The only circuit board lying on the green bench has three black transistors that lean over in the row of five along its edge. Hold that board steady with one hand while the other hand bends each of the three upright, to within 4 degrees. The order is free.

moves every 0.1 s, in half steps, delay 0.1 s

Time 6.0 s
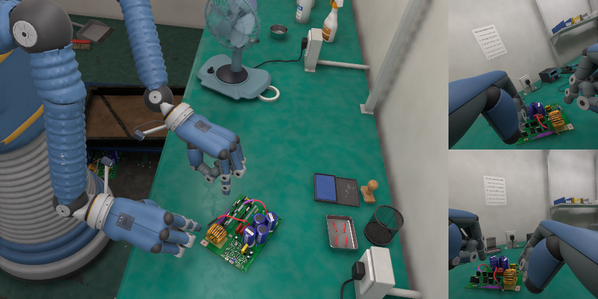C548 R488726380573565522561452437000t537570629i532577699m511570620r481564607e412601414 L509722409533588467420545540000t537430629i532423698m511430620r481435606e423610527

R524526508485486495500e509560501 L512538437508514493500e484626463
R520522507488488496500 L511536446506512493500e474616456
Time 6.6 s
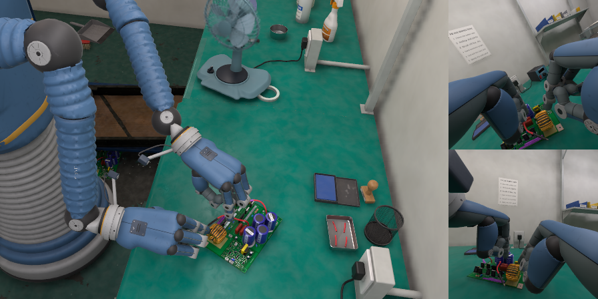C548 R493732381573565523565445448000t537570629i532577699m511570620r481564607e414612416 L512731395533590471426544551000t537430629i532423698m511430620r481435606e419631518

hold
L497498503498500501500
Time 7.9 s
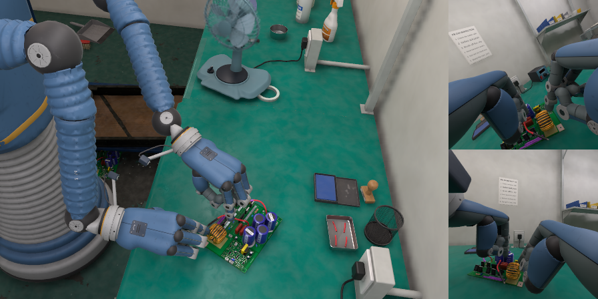C548 R493734381573565523565445448000t537570629i532577699m511570620r481564607e414613415 L513732396534589469426545550000t537430629i532423698m511430620r481435606e420633519

R498546505 L497526510
R500544504 L495526508
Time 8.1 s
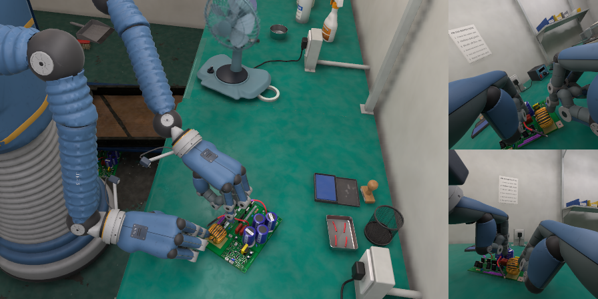C548 R493739382573565523565445448000t537570629i532577699m511570620r481564607e414617414 L513735396534589469426545550000t537430629i532423698m511430620r481435606e419635519

R498546505 L494526507
R501544504 L498520505
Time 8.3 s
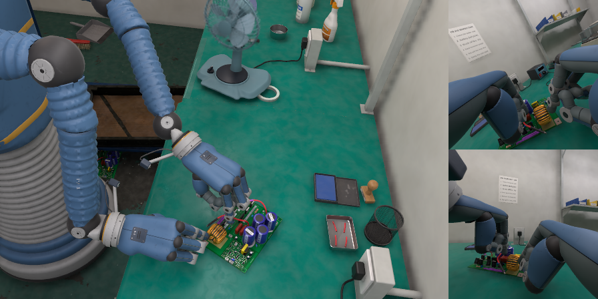C548 R493742382573564523565445448000t537570629i532577699m511570620r481564607e414620414 L512737396533589469426545550000t537430629i532423698m511430620r481435606e419637519

R500520504 L498510507
hold
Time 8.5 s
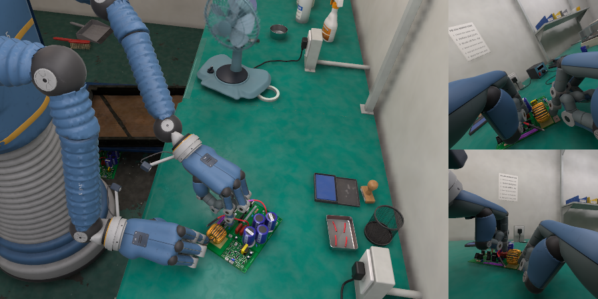C548 R493747381573564523565445448000t537570629i532577699m511570620r481564607e414625413 L513740396533589469426545550000t537430629i532423698m511430620r481435606e418640518

R498496505i500499500 L497496508
hold
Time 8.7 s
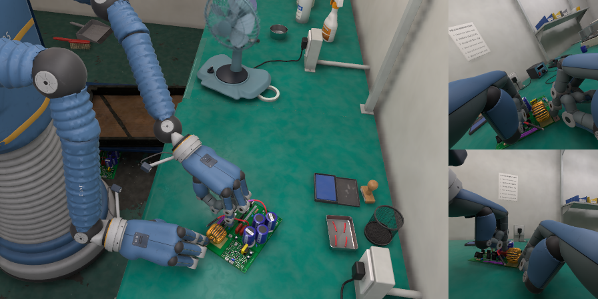C548 R493747381573564523565445448000t537570629i532578699m511570620r481564607e414626413 L513740396534589469426545550000t537430629i532423698m511430620r481435606e418640518

hold
R500502504
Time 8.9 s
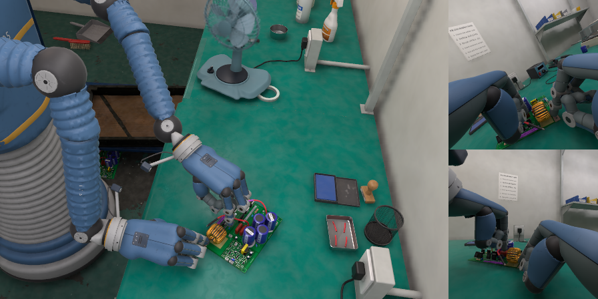C548 R493747381573565523565445448000t537570629i531578699m511570620r481564607e414626413 L513740397534589469426545550000t537430629i532423698m511430620r481435606e418640518

R500506504i500497499
R500510504
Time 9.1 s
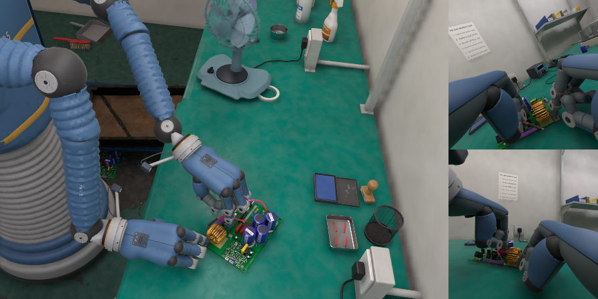C548 R493748381573565523565445448000t537570629i532578699m511570620r481564607e414626413 L513740396534589469426545550000t537430629i532423698m511430620r481435606e418640518

R500510504e500526504
Re500522504
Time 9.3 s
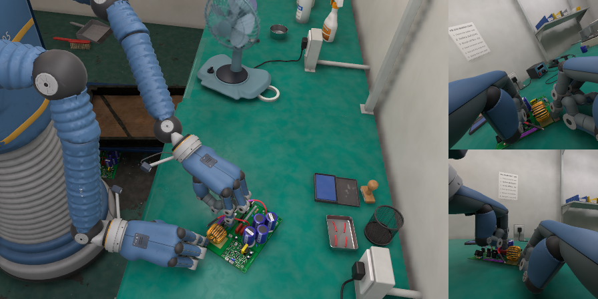C548 R493749381573564523565445448000t537570629i532577698m511570620r481564607e414627413 L513740396534589469426545550000t537430629i532423698m511430620r481435606e418640518

R500504504
hold
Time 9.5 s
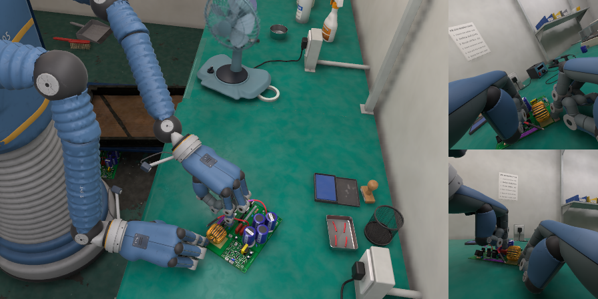C548 R493749382573564523565444448000t537570629i532577699m511570620r481564607e414628413 L513740397534589469426545550000t537430629i532423698m511430620r481435606e418640518

hold
L498508505
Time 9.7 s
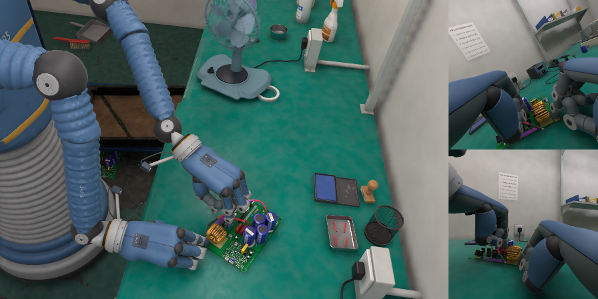C548 R493749381573564523565444448000t537570629i532577698m511570620r481564607e414628413 L513740396534589469426545550000t537430629i532423698m511430620r481435606e418641518

L498518507
L496524506
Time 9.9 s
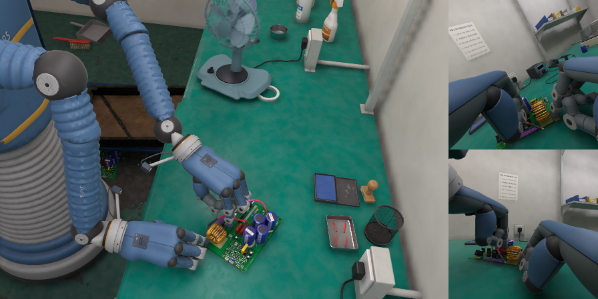C548 R493749381573564523565444448000t537570629i532577698m511570620r481564607e414628413 L513741397534589469426545550000t537430629i532423698m511430620r481435606e418641518

L496520506
Ri500499500 L494510507
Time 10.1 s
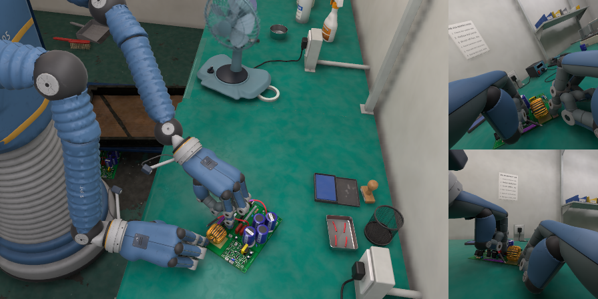C548 R493749381573564523565444448000t537570629i532577698m511570620r481564607e414629413 L513743397533589469426545550000t537430629i532423698m511430620r481435606e417643517

L491504510
L487500511
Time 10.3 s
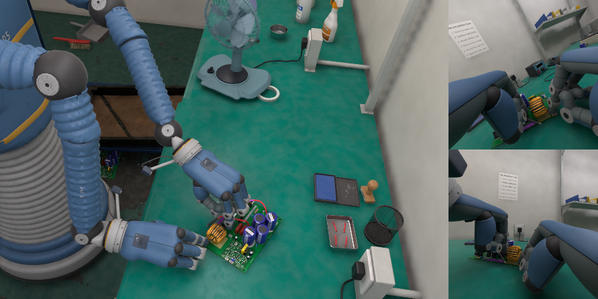C548 R493749381573564523565444448000t537570629i532577698m511570620r481564607e414628413 L513744397534589469426545550000t537430629i532423698m511430620r481435606e417645517

L487498511
L487498511i500503499
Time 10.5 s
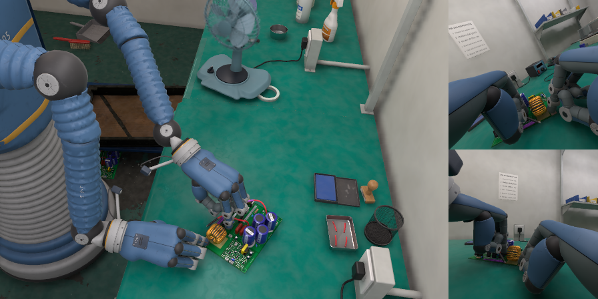C548 R493749381573564523565444448000t537570629i532576698m511570620r481564607e414629413 L512744397534589469426545550000t537430629i532421699m511430620r481435606e417644518

L487496511i500503499
L487496511i500503499
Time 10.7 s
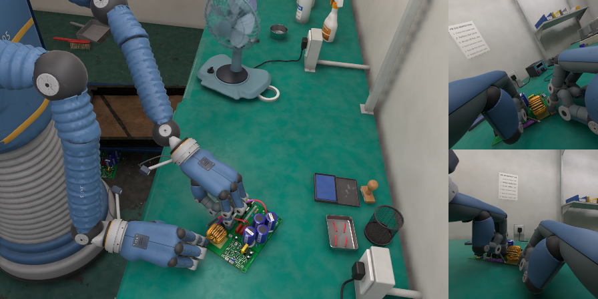C548 R493749381573564523565444448000t537570629i532576698m511570620r481564607e414629413 L511744398534589469426546550000t537430629i531419700m511430620r481435606e418644519

L487496511
Li501507498
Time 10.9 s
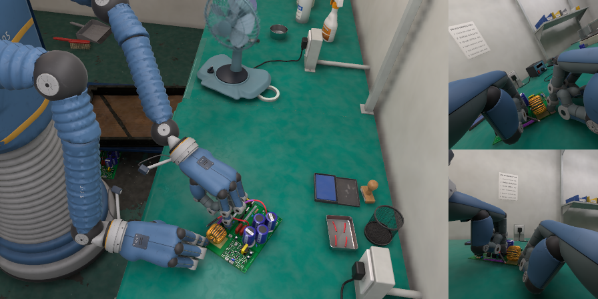C548 R493749381573564523565444448000t537570629i532576698m511570620r481564607e414629413 L510744398534589469426546550000t537430629i531419700m511430620r481435606e419643520

Li501509497
Li501505499
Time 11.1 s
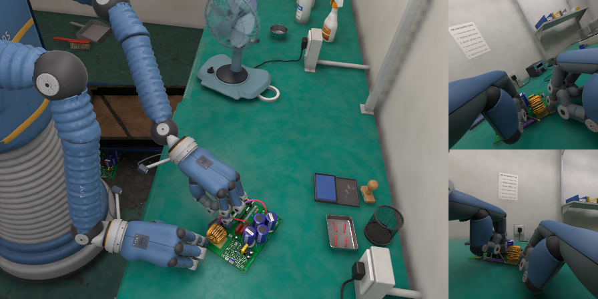C548 R493749381573564523565444448000t537570629i532576698m511570620r481564607e414629413 L510744398534589469426546550000t537430629i531419700m511430620r481435606e419642520

Li501506498
L501496502500500500500i501505498
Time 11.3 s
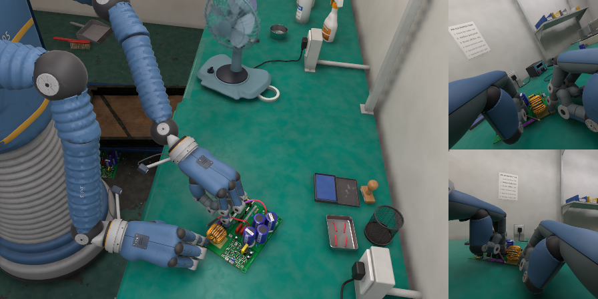C548 R493749381573564523565444448000t537570629i532576698m511570620r481564607e414629413 L510744399534589469426546550000t537430629i531421699m511430620r481435606e419642520

L504490499i501506498
L505482496
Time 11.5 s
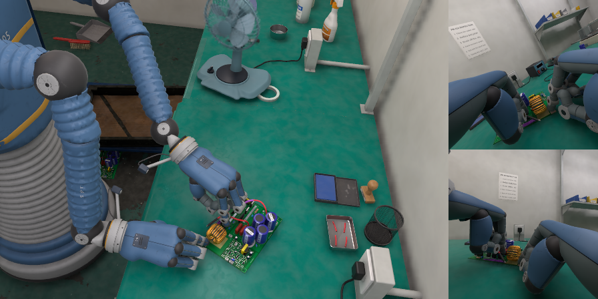C548 R493749381573564523565444448000t537570629i532576698m511570620r481564607e414629413 L511744398534589469426546550000t536430629i532424698m511430620r481435606e419642520

L506474498
Ri500501500 L504474499i500501500
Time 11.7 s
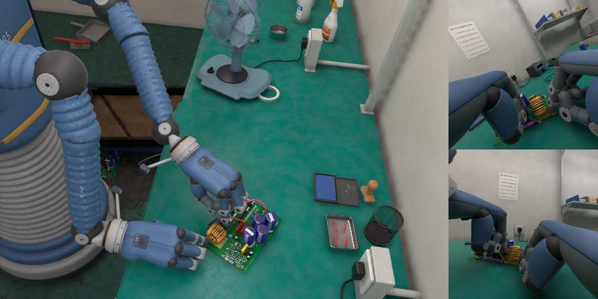C548 R493749381573564523565444448000t537570629i532576698m511570620r481564607e414628413 L511743398534589469426545550000t536431629i532425698m511430620r481435606e419642519

Li500499500
Li500498501
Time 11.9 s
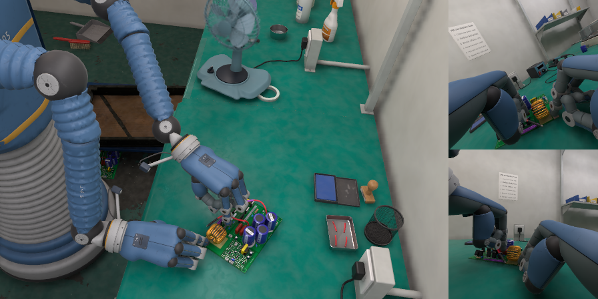C548 R493749382573564523565444448000t537570629i532576698m511570620r481564607e414629413 L512741397534589469426545550000t536430629i532425698m511430620r481435606e419641519

Li500499500
Li500499501
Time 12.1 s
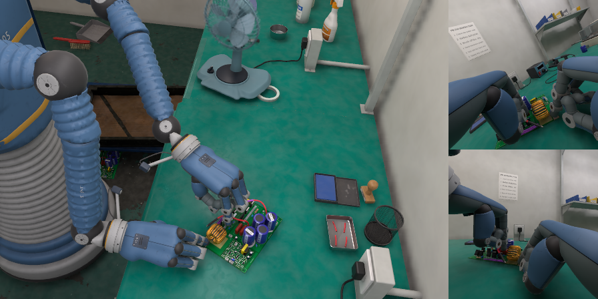C548 R493749381573564523565444448000t537570629i532576698m511570620r481564607e414629413 L512740397534589469426545550000t537430629i532424698m511430620r481435606e419640519

hold
Ri499502501 Li499500500
L497496508
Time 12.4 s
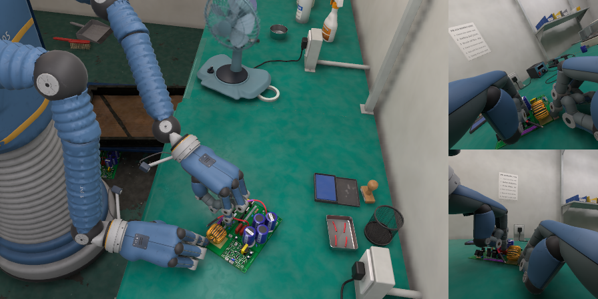C548 R493749381573564523565444448000t537569629i532576698m511570620r481564607e414629413 L512740397534589469426545550000t537430629i532423698m511430620r481435606e419640519

L495494508i500500501
hold
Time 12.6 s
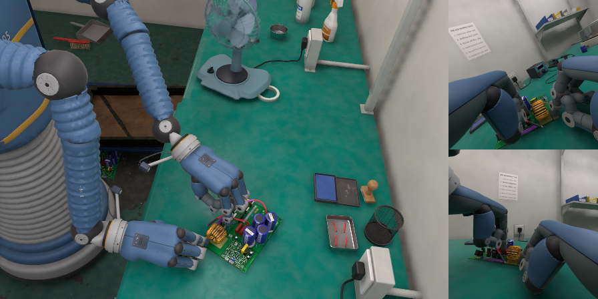C548 R493749381573564523565444448000t537570629i532577699m511570620r481564607e414628413 L512740397534589469426546550000t537430629i532424698m511430620r481435606e419640519

Ri500499499
Ri500498499
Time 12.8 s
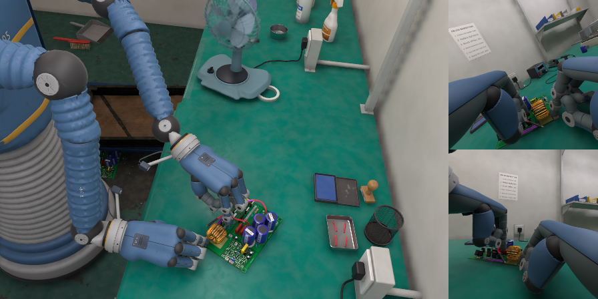C548 R493749381573564523565444448000t537571629i532578699m511570620r481564607e414628413 L512740398534589469426546550000t537430629i532423699m511430620r481435606e419640519

Ri500501500
Ri499504502
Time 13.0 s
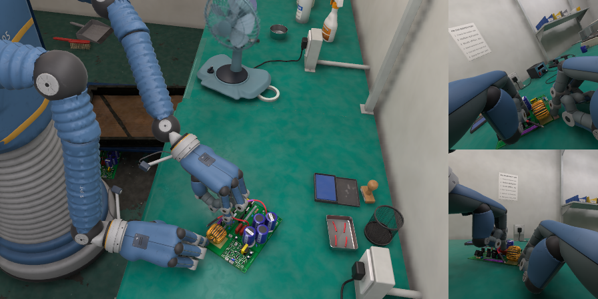C548 R493749381573564523565444448000t537571629i532578698m511570620r481564607e414628413 L512740398534589469426546550000t537430629i532423699m511430620r481435606e419640519

Ri499503501 L496498506
L494506507
Ri500501501 L491514510
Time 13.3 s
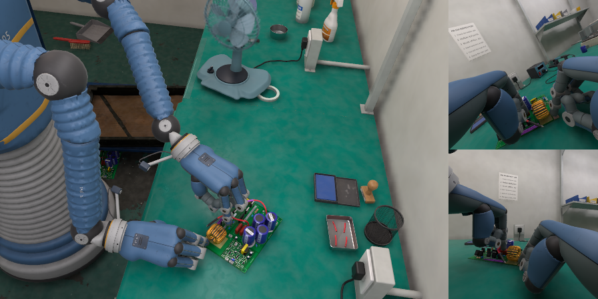C548 R493749382573564523565444448000t537571629i531579699m511570620r481564607e414628413 L511740398534589469426546550000t537430629i532423699m511430620r481435606e419640519

L492518507
Ri500498500 L494516507
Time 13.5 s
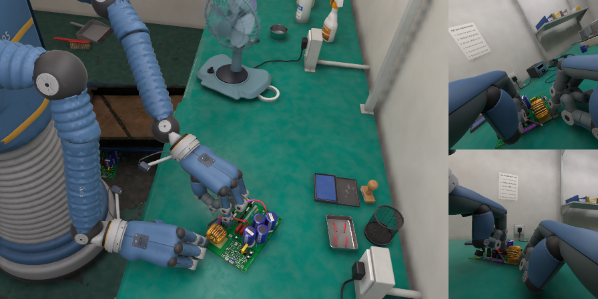C548 R493749382573564523565444448000t537571629i531578699m511570620r481564607e414629413 L511741398534589469426545550000t537430629i532423699m511430620r481435606e419640519

Ri500497499 L496508506
Ri500497499 L494504507
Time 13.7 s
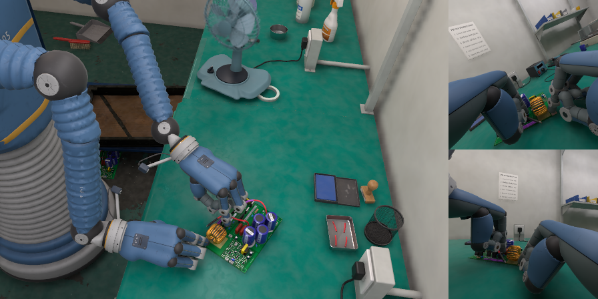C548 R493749381573564523565444448000t537570629i532578699m511570620r481564607e414629413 L511743398534589469426546550000t537430629i532423699m511430620r481435606e419642520

Ri501495498 L492498507
Ri500497499 L490496508
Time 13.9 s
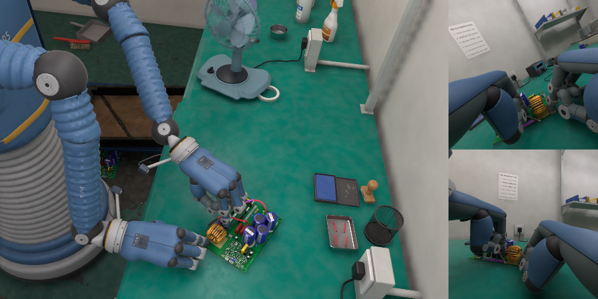C548 R493749381573564523565444448000t537570629i532577698m511570620r481564607e414629413 L511744398534589469426546550000t537430629i532423699m511430620r481435606e419642520

L488496509
Ri501496499
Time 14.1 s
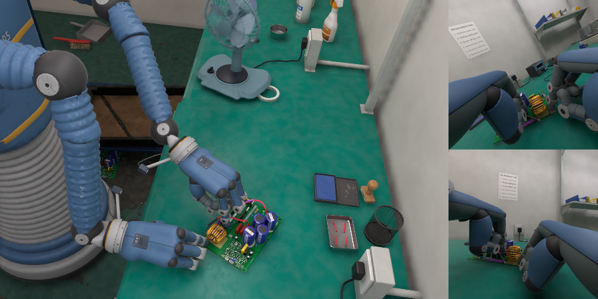C548 R493749381573564523565444448000t537571629i532577698m511570620r481564607e414628413 L510744399534589469426546550000t537430629i532422699m511430620r481435606e419642520

Ri500497499 L492496507i500503499
Li500504499
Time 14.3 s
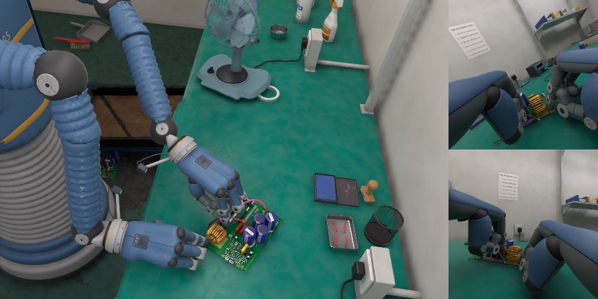C548 R493749381573564523565444448000t537570629i532577698m511570620r481564607e414629413 L510744399534589469426546550000t537430629i532420699m511430620r481435606e420641521

Li500505498
hold
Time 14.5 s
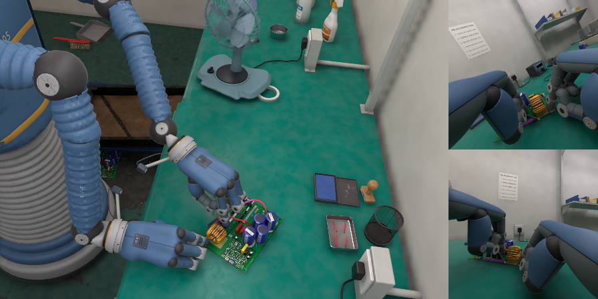C548 R493749381573564523565444448000t537570629i532577698m511570620r481564607e414629413 L509744399534589469426546550000t537430629i531420699m511430620r481435606e420641521

L501496502i500504499
L506492498i500502499
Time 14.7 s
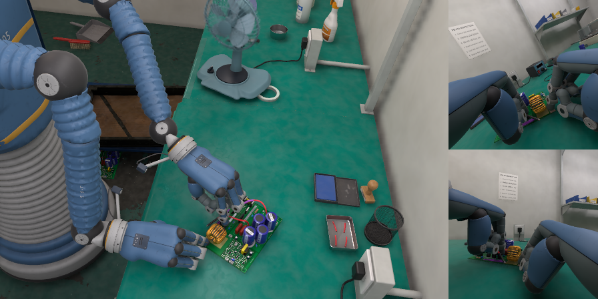C548 R493749381573564523565444448000t537570629i532577698m511570620r481564607e414629413 L509744399534589469426546550000t536430629i532423698m511430620r481435606e420641521

L509482494i500502499e486518482
Ri500497499 L511472496i500502499e489510483
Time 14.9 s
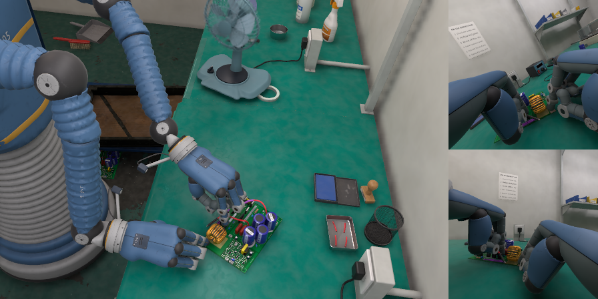C548 R493749381573564523565444448000t537570629i532577698m511570620r481564607e414629413 L510744399534589469426545550000t536430629i532425698m511430620r481435606e419641520

L506474500i500499500e492508486
Li500499501
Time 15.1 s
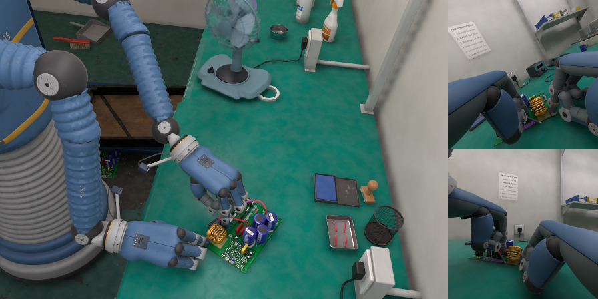C548 R493749381573564523565444448000t537570629i532577698m511570620r481564607e414629413 L511742398534589469426545550000t537430629i532426697m511430620r481435606e419641520

Li500499501
hold
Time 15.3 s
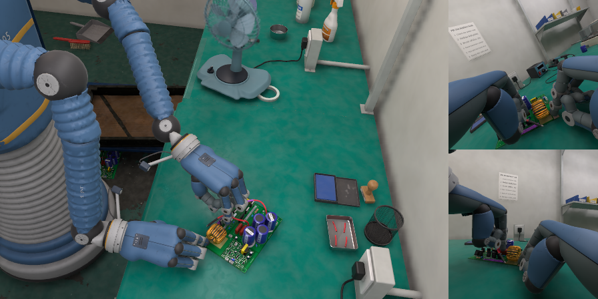C548 R493749381573564523565444448000t537570629i532577698m511570620r481564607e414629413 L512740398534589469426545550000t537430629i532425697m511430620r481435606e419640520

Li499500500
L497494503i500499500
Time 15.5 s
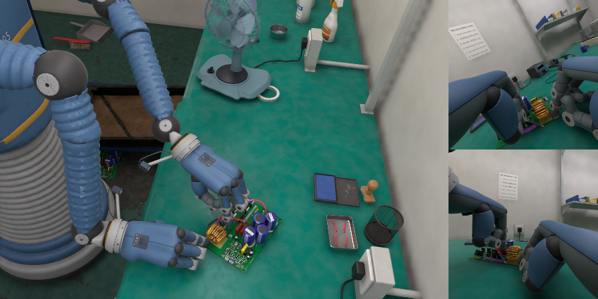C548 R493749381573564523565444448000t537570629i532577698m511570620r481564607e414629413 L512740398534589469426545550000t537430629i532424698m511430620r481435606e419640520

L494484507i500499500
L490474513
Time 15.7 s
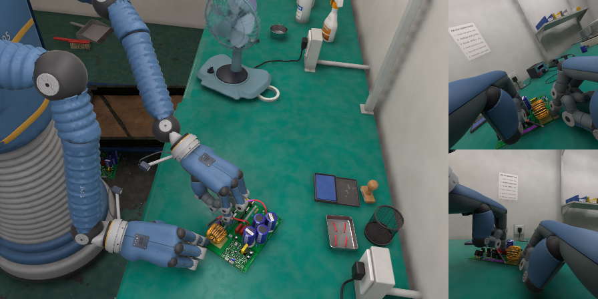C548 R493749381573564523565444448000t537570629i532577698m511570620r481564607e414629413 L512740398534589469426545550000t537430629i532423698m511430620r481435606e419640520

L482470524
L473476536
